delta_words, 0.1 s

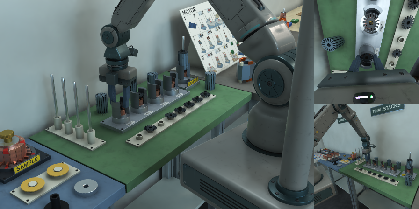R -128 552 1189, 0 100 0, 90 0 -44, 38. Camera 1407, -1 43 90, 100 1 0

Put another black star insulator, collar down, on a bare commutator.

R down 1 away 1 open 12
